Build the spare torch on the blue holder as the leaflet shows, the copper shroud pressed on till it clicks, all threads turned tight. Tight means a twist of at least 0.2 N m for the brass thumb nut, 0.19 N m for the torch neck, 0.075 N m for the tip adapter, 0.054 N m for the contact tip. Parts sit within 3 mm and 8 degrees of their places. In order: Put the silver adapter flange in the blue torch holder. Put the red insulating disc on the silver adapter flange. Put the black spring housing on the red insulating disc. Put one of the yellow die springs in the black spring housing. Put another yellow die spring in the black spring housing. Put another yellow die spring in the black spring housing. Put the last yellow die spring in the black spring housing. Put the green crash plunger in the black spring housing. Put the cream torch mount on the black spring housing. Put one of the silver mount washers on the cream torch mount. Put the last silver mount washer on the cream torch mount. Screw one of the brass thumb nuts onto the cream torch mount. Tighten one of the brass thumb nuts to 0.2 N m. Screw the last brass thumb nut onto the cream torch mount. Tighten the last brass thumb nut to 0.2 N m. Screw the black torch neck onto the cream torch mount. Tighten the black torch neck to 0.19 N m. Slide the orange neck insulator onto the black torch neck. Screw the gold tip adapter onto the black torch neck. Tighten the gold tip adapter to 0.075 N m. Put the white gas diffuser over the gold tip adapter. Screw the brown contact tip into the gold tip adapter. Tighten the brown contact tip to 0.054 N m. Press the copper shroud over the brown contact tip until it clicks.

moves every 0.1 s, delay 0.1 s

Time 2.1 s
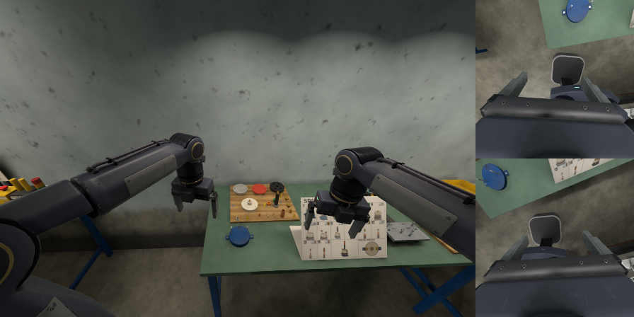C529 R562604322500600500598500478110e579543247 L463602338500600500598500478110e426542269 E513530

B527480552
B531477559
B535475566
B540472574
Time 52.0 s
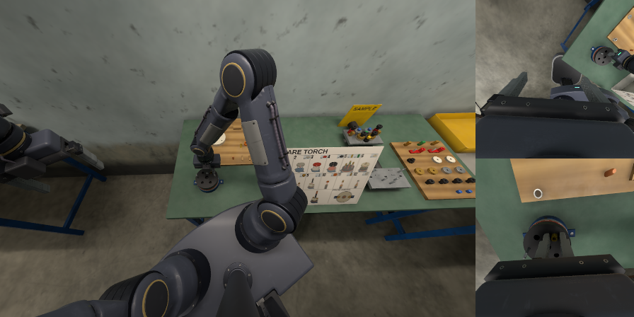C559 R463673333500600500600500504020e501547325 L394591289500600500585500553110e415531213 E468559

R512486512500504500500
R522492525500509500504
R532500539500515500500
R540505548500521500500
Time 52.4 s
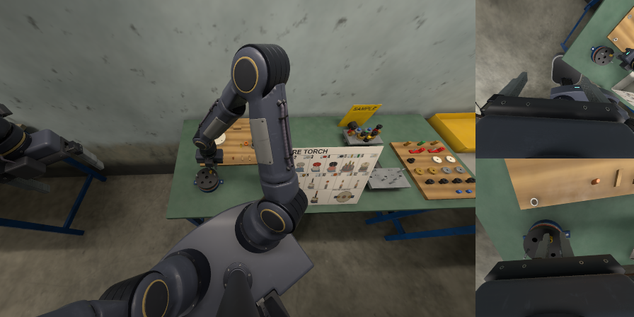C559 R468669338500600500600500498020e508544325 L394591289500600500585500553110e415531213 E468559

R544507553500524500500
R543507552500525500500e524511518
R542507550501524500500e522513518
R540507547501521499500
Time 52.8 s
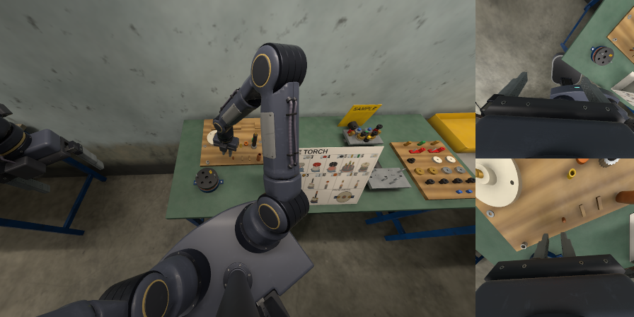C559 R484671360500600499594500465024e518548332 L394591289500600500585500553110e415531213 E468559

R533506539500515499500
R523505528500509500500
R514506517
R508506509501502500500
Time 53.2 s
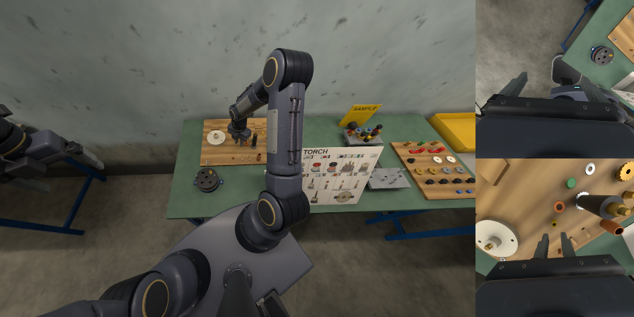C559 R498674377500600499583500444024e525553338 L394591288500600500585500553110e415531213 E468559

R503504503
hold
hold
hold
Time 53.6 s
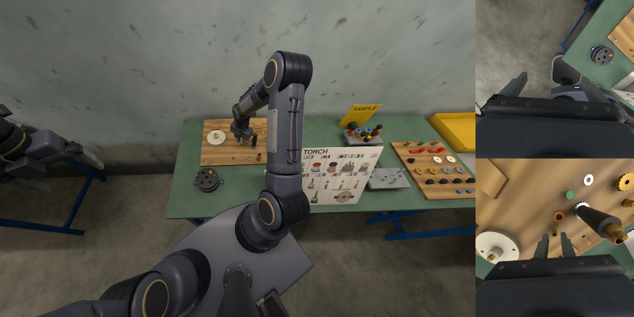C559 R500676379500600500582500442024e525555339 L394591288500600500585500553110e415531213 E468559

hold
hold
hold
R500499499
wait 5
R499506499
R499513499
R500514499
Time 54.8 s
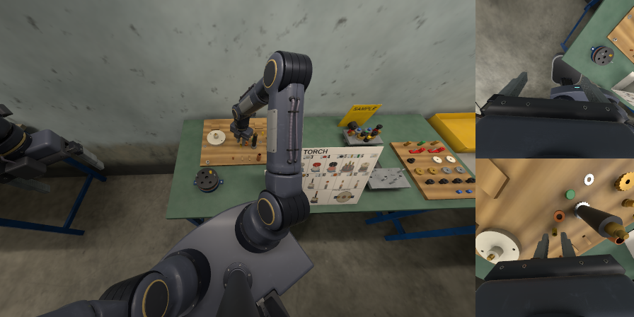C559 R500677379500600500582500442024e525555340 L394591289500600500585500553110e415531213 E468559

R501510499
hold
R500501499
hold
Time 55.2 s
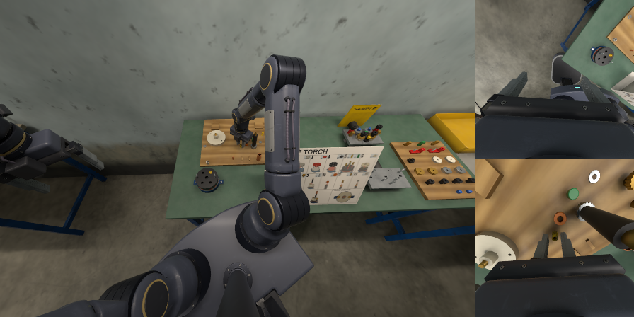C559 R500682379500600500582500443024e523558342 L394591288500600500585500553110e415531213 E468559

R500499499500500500476
hold
hold
hold
hold
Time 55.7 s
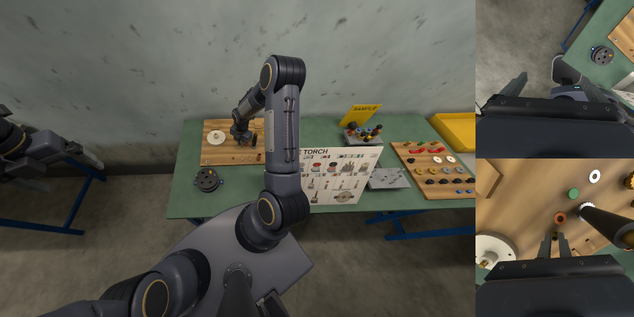C559 R500682379500600500582500442012e523558342 L394591288500600500585500553110e415531213 E468559

hold
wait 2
R499491498500499500500
R496483495500497500500
R485478484500493500500
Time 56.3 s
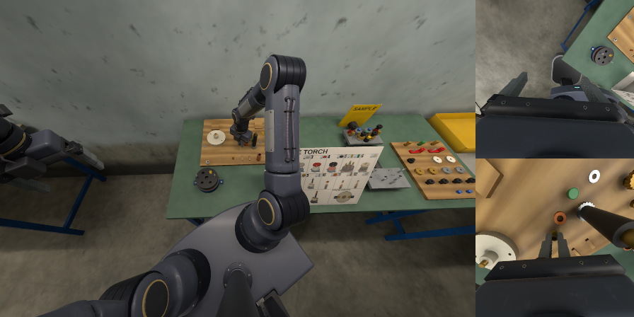C559 R500681379500600500582500443011e524557341 L394591288500600500585500553110e415531213 E468559

R473477473500489500500
R464480463500485500500
R460485459500483500500
R457488456500480500500e483490486
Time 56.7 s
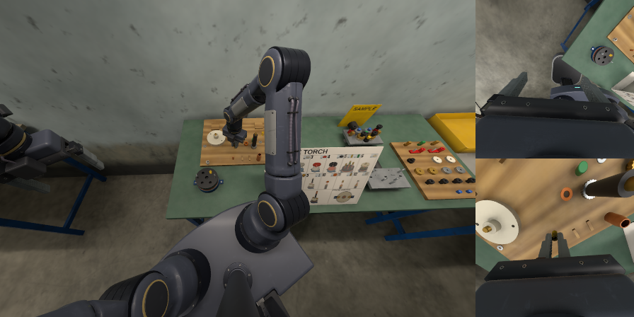C559 R492673371500600500588500453011e521550334 L394591288500600500585500553110e415531213 E468559

R458489457500479500500
R458489457499480500500
R458490457499481500500
R460492458500484500500
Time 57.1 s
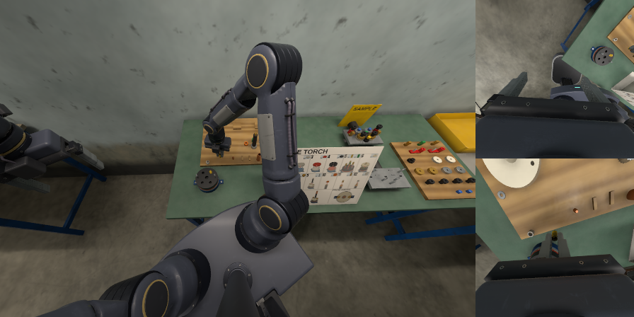C559 R474667353500600501598500481011e513545328 L394591289500600500585500553110e415531213 E468559

R464494462500488500500
R472500471500492501500
R480506480
R489508488
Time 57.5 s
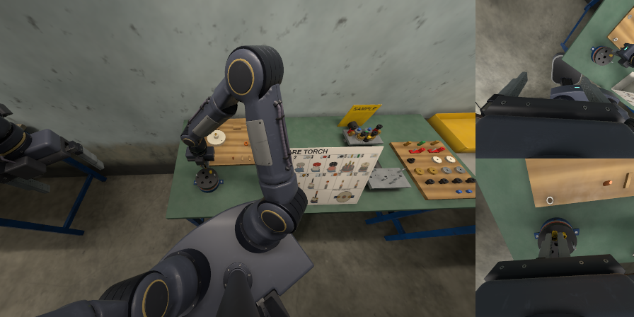C559 R456665336500600500600500503011e503545323 L394591289500600500585500553110e415531213 E468559

R496508494
R500505498
hold
hold
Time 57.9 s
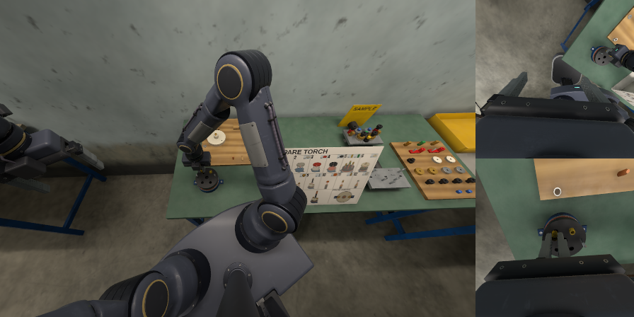C559 R453668332500600500600500504011e499546323 L394591289500600500585500553110e415531213 E468559

R501499500
hold
hold
hold
R501500500
hold
hold
R501499500
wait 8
R501500499
R502501498
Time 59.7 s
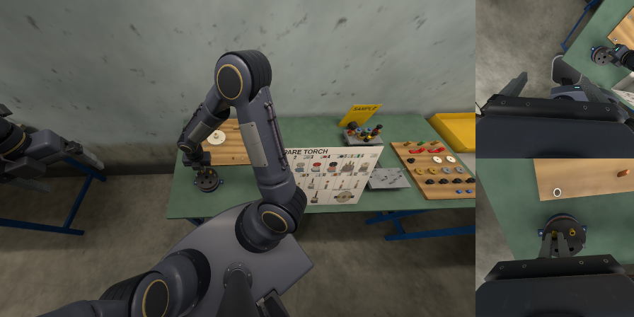C559 R453668333500600500600500504011e499546323 L394591289500600500585500553110e415531213 E468559

R502502498
R501504499
R501505500
R501505500
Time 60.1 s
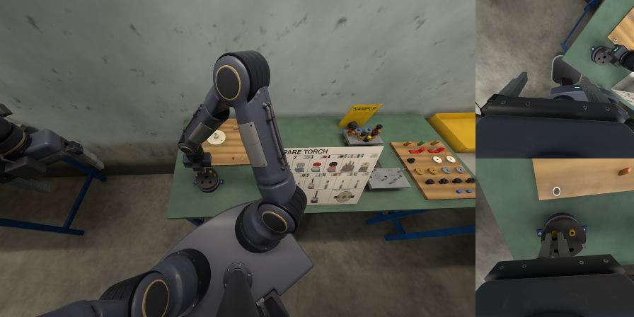C559 R454670332500600500600500504011e498547323 L394591289500600500585500553110e415531213 E468559

R501505500
R501505499
R500505499
R500505499
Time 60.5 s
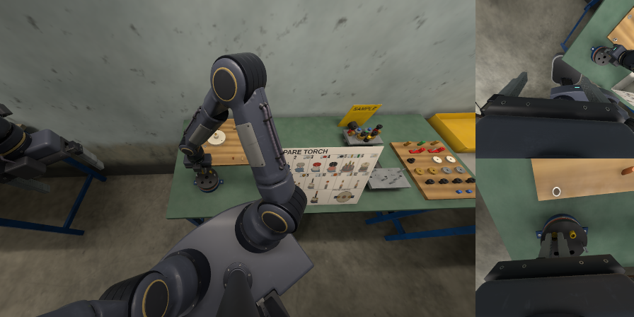C559 R454672332500600500600500504011e496548324 L394591289500600500585500553110e415531213 E468559

R500503500
R501501500
R501499499
hold
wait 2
